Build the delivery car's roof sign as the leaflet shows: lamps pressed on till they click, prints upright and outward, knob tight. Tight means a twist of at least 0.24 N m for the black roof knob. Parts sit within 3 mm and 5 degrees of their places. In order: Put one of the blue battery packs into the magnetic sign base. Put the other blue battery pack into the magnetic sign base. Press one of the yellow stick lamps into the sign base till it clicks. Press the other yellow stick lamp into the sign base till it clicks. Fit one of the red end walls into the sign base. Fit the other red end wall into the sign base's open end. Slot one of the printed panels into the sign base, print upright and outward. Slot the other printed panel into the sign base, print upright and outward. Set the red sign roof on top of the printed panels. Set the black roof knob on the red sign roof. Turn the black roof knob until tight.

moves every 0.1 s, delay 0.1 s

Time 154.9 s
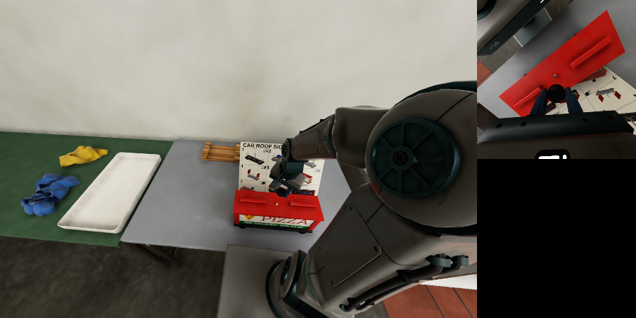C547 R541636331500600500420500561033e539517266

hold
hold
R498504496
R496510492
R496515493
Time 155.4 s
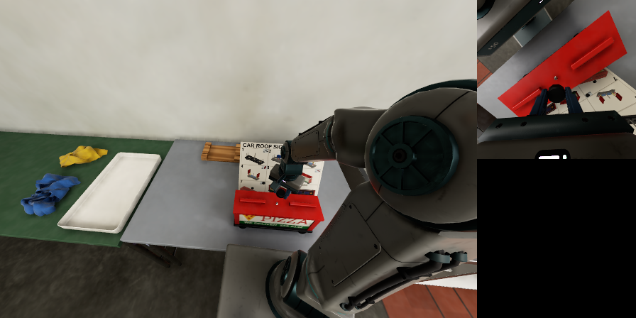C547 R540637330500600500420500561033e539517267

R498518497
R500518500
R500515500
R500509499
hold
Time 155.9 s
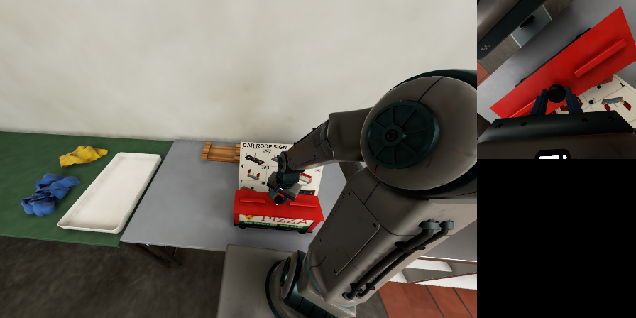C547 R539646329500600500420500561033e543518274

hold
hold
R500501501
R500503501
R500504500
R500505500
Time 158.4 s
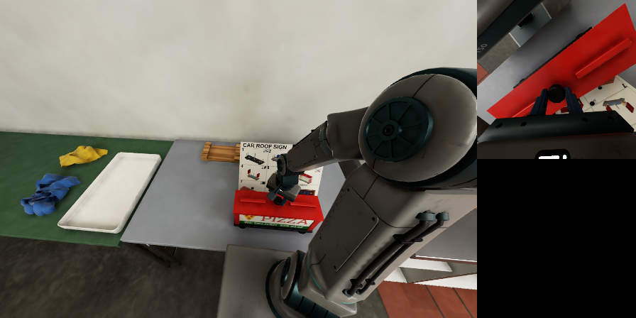C547 R540648329500600500420500561033e544518276

R500501500
R500501500
R500501500
R500502500
hold
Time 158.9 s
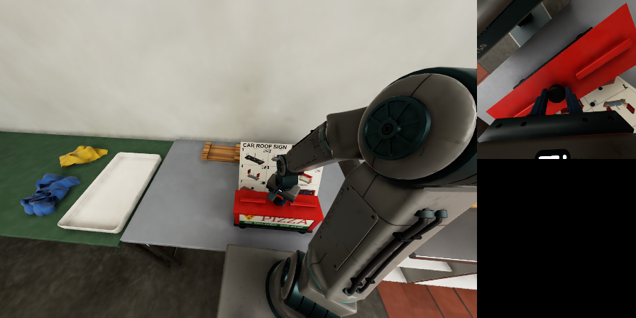C547 R539648329500600500420500561033e544518277

R500501500
R500501500
R500502500
R500502500
R500502500
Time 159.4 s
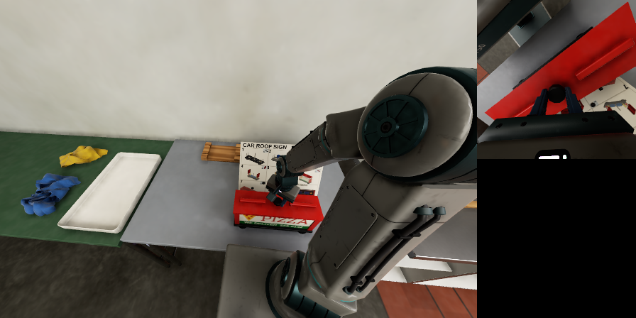C547 R539649329500600500420500561033e545519278

hold
R500502501
R500502500
R500503500
R500502500
R500502500499501500500
hold
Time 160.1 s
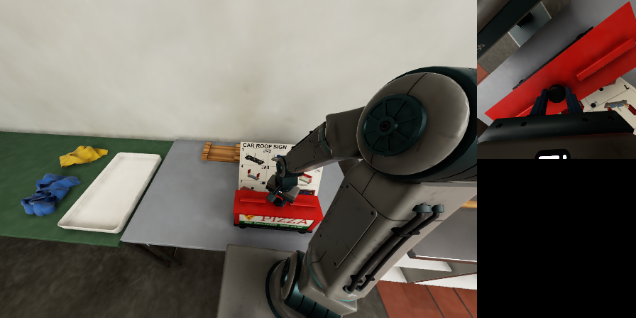C547 R539650329500600500420500561033e545519279

R501501500
hold
R500500500500500500500
hold
hold
hold
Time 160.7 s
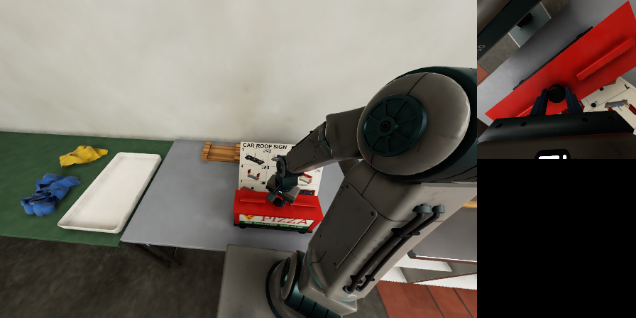C547 R539650329500600500421500561033e545519278

hold
R500500500500509500500
R500500501500527500500
R500501501500542500500
R500501501500547500500
R500501501500548500500
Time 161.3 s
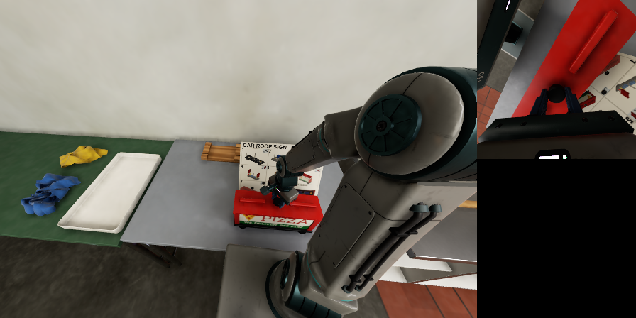C547 R539650329500600499463501593033e544519279

R500501501500548500500
R500500501500548500500
R500500501500548500500
R500500501500548500500
R500501501500548500500
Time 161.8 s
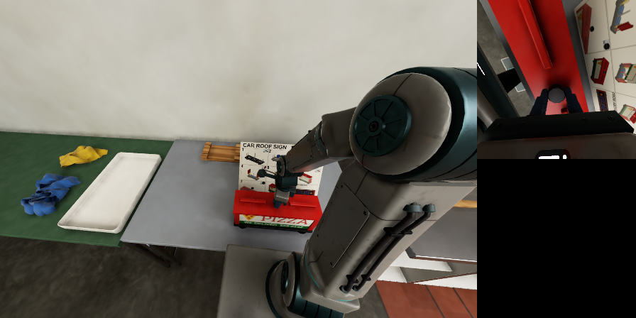C547 R539650329500600499541501591033e542519279

R500501501500548500500
R500501501500548500500
R500501501500548500500
R500500501500548500500
R500500501500548500500
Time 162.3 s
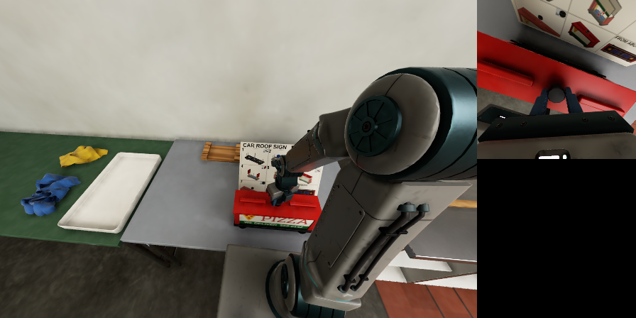C547 R539650329500600499597500526033e541519279

R500500501500548500500
R500500501500548500500
R500501501500547500500
R500501501500547500500
R500501501500548500500
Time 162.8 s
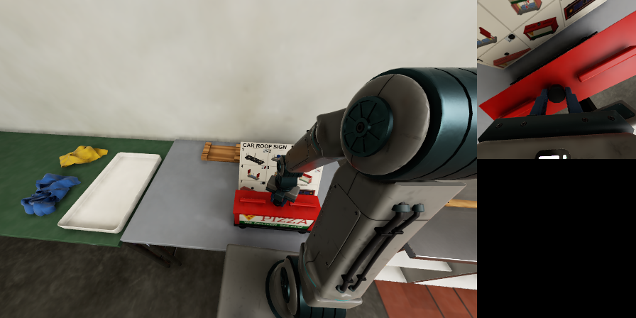C547 R539650329500600500581500441033e539519279

R500501501500548500500
R500501501500548500500
R500500501500548500500
R500500501500548500500
R500500501500548500500
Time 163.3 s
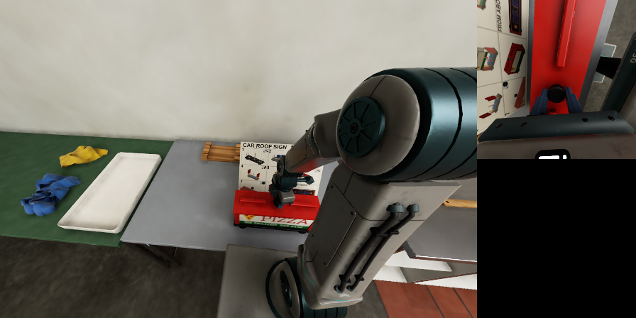C547 R539650329500600500496500400033e538519279

R500501501500548500500
R500501500500547500500
R500501500500547500500
R500501500500548500500
R500501500500548500500
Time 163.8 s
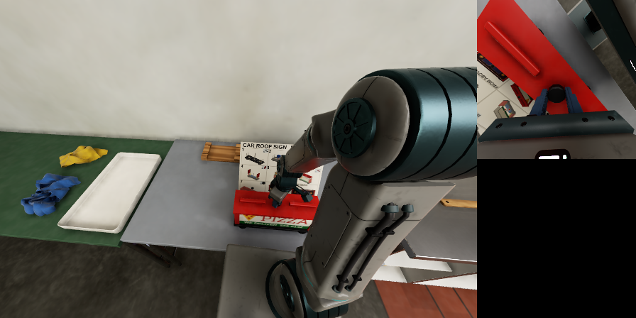C547 R540650329500600500426500433033e537519279

R500500500500548500500
R500500500500535500500
R500500500500516500500
hold
hold
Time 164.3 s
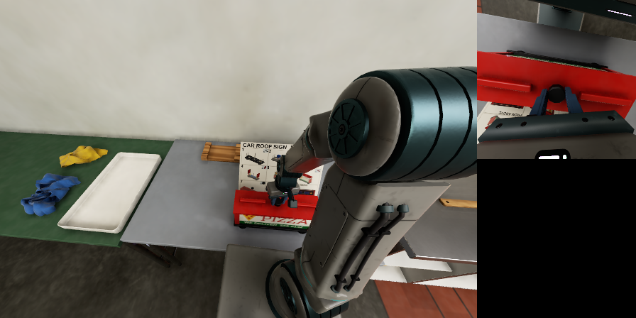C547 R540650329500600500401500486033e535519278

R500500500500500500511
hold
hold
hold
R500500500500494500500
R500500500500473500500
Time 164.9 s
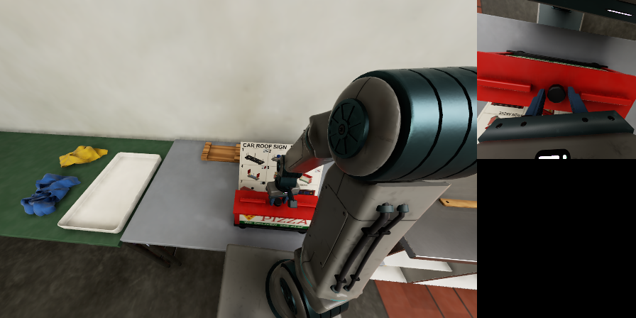C547 R539650329500600500401500486044e535519278

R500500500500453500500
R501500500500444500500
R501500500499442500500
R500500500499441500500
R500500501500441500500
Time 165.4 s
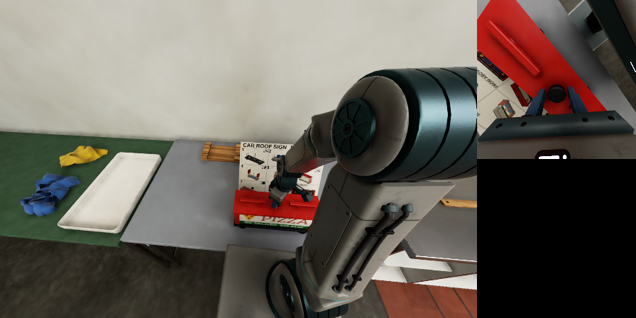C547 R540650329500600499442500419044e537519279

R500500501500441501500
R500500500500441501500
R500500500500441500500
R500500500500442500500
R500500500500442500500
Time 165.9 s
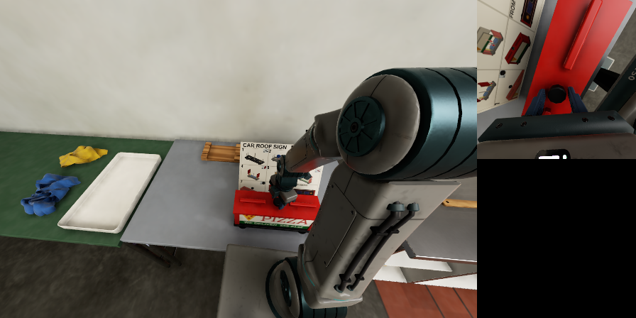C547 R540650329500600500546500411044e538519279

R500500500500441500500
R500500500500441500500
R500500500500442500500
R500500500500442500500
R500500500500441500500
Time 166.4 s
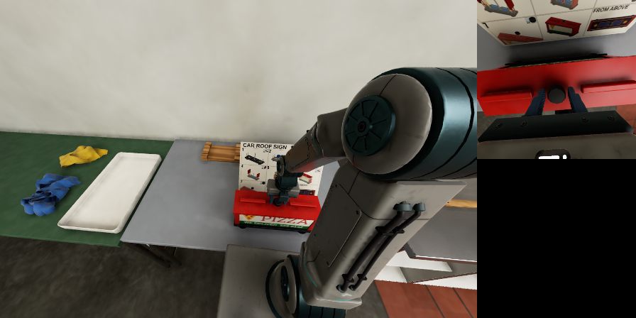C547 R540650329500600500600500500044e540519279

R500500500500441500500
R500500500500441500500
R500500500500441500500
R500500500500442500500
R500500500500442500500
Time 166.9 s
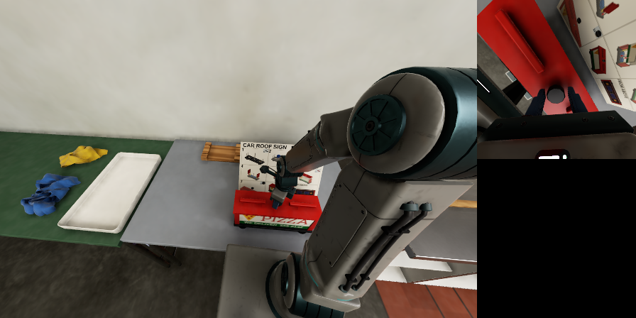C547 R539650329500600500546500589044e542519279

R500500499500441500500
R500500499500441500500
R501500500500442500500
R501500500500442500500
R500500500500447500460
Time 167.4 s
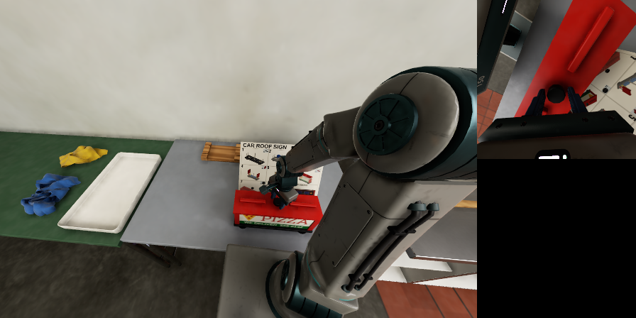C547 R539650329500600499442500581044e544519279

R500500500500468500460
R500500500500489500466
hold
R500500500500506500500
R500500500500527500500
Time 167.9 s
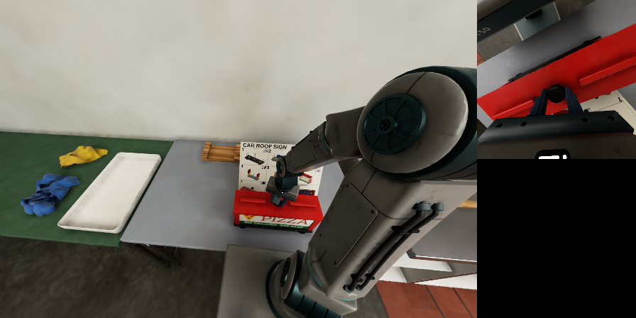C547 R539650329500600499410500543034e545519279

R500500500500548500500
R500500500500557500500
R499500500500558500500
R499500501500558499500
R499500501500559499500
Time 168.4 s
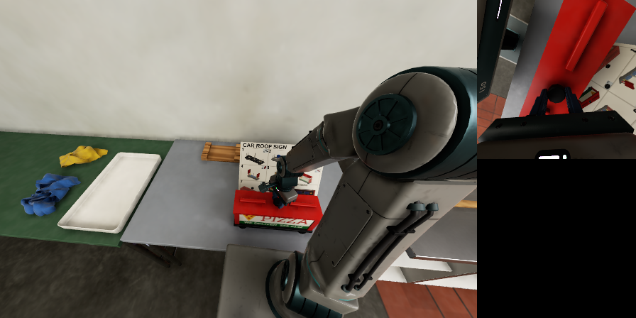C547 R539650329500600499469501595034e543519279

R499500501500559500500
R499500501501559500500
R499500501501559500500
R499500501500559500500
R500500502500558500500
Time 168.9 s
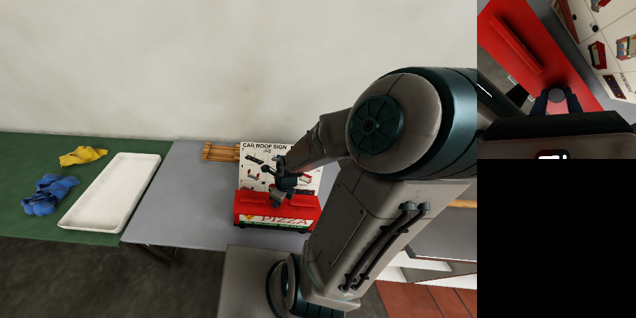C547 R539650329500600499571500571034e541519279

R500500502501558500500
R500500502501559499500
R500500502500559499500
R500500502500559500500
R500500502500559499500
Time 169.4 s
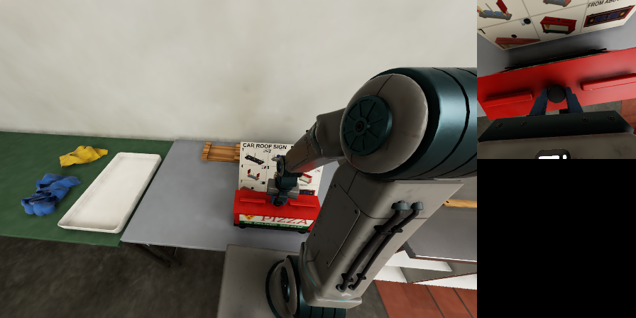C547 R539650329500600499595500470034e539519279

R500500501500559499500
R501500501500558499500
R501500501500558500500
R501500501500559500500
R501500501500559500500
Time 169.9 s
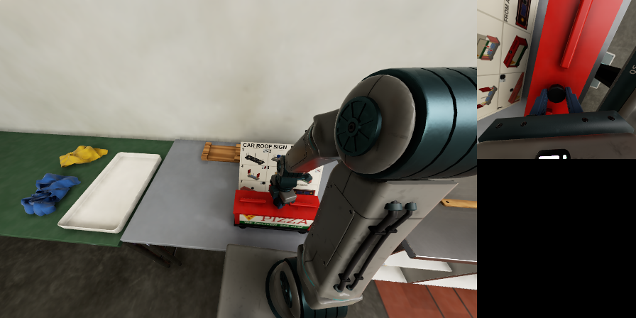C547 R540650329500600499518500402034e538519279

R501500501500559500500
R500500501500559500500
R500500500500559500500
R500500500500559500500
R500500500499553500500
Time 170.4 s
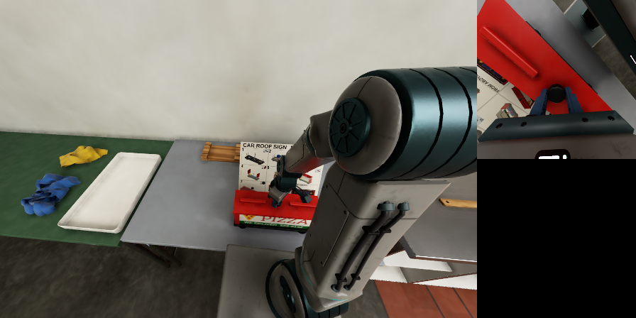C547 R539650329500600500414500449034e535519279

R500500500499532500500
R500500500500511500500
hold
hold
R500500500500500500511
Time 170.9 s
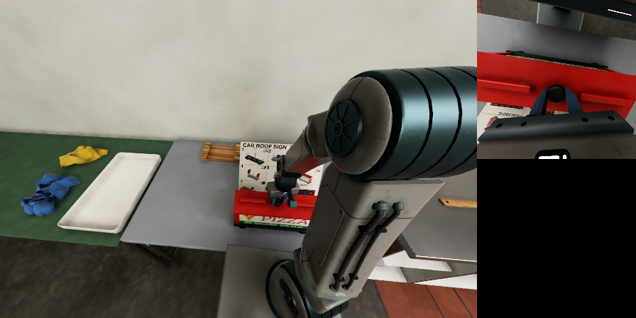C547 R539650329500600499401500486034e535519279

hold
hold
hold
R500500500500494500500
R500500500500473500500
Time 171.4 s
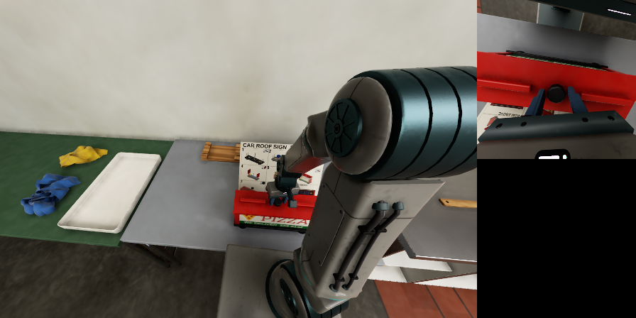C547 R539650329500600499401500485045e535519279

R501500500500453500500
R501500500500443500500
R500500500500441500500
R500500500500441500500
R500500500500442500500
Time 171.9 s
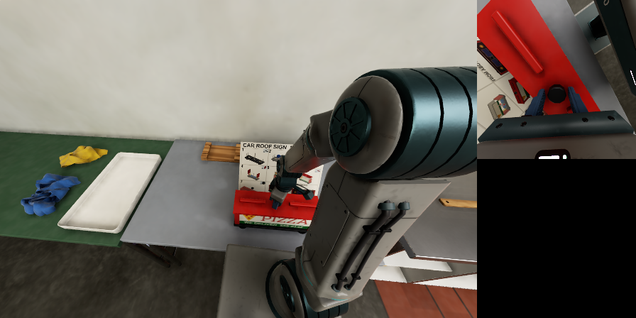C547 R540650329501600500451500413045e536519279

R500500500500442500500
R500500500499441500500
R500499500499441500500
R500500501500441501500
R500500500500442501500
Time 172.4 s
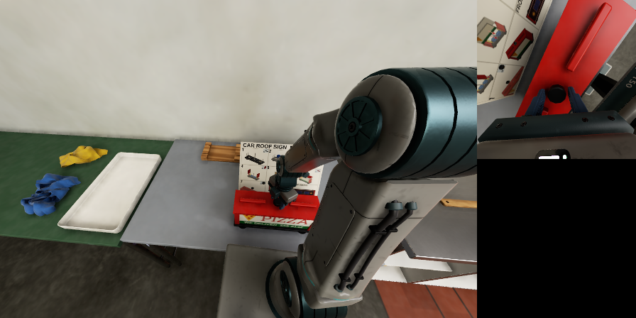C547 R540650329501600499555499417045e538519279

R500500500500442500500
R500500500500441500500
R500500500500441500500
R500500500500441500500
R500500500500442500500
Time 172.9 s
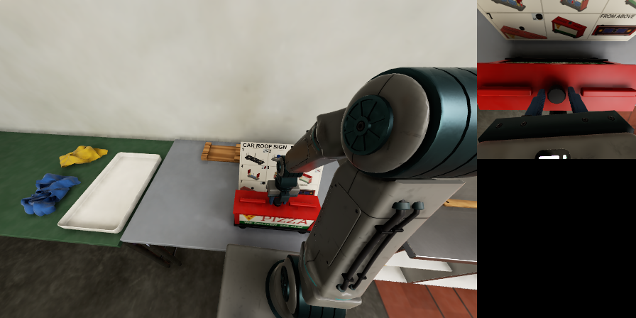C547 R539650329500600500599500511045e540519279

R500500500500442500500
R500500500500441500500
R500500500500441500500
R500500500500442500500
R500500500500442500500
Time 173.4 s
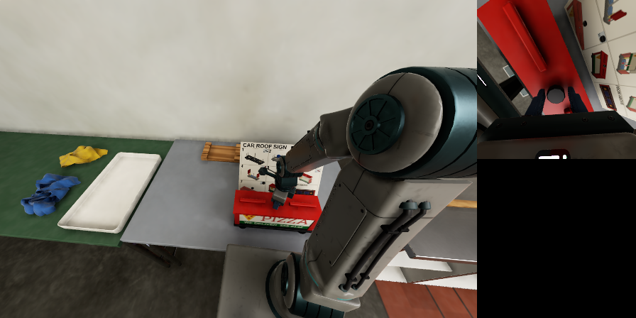C547 R539650329500600500536500593045e542519279

R500500500500441500500
R500500499500441500500
R500500499500441500500
R500500500500441500500
R500500500500447500460
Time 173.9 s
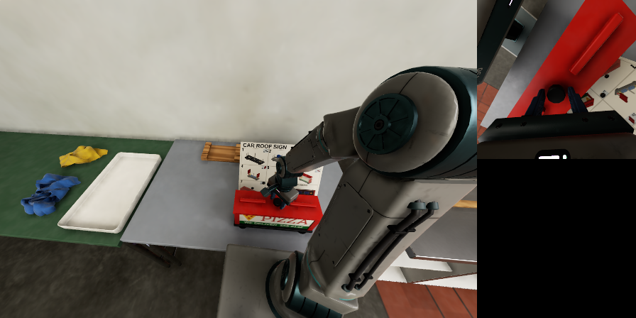C547 R539650329500600499433501574045e544519279

R501499500500468500460
R500499500500489500463
R500499500
R500499500500506500500
R500499500500527500500
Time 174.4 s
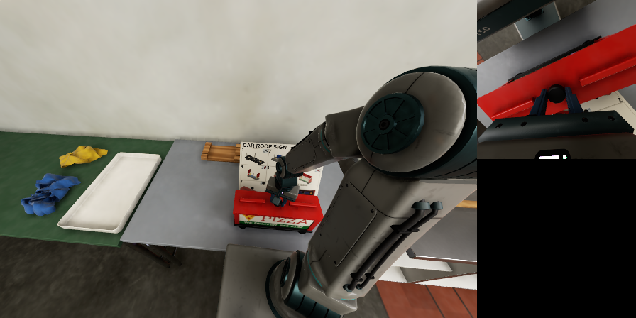C547 R539650329500600499410501544034e545519279

R500499500500548500500
R500499501500558500500
R500499501500559500500
R500499501500559500500
R500499501500558499500
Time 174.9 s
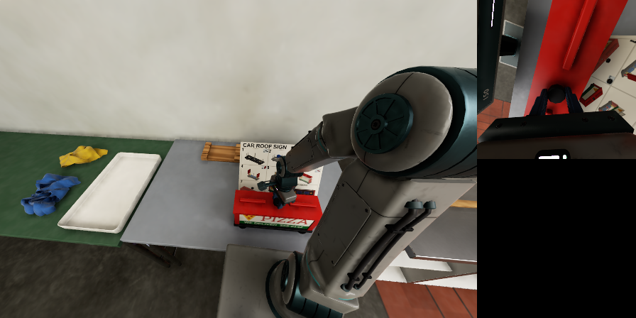C547 R539651329500600499480501598034e543519280

R500499501500558499500
R500499501501559500500
R500499501501559500500
R500499501500559500500
R500499502500559500500
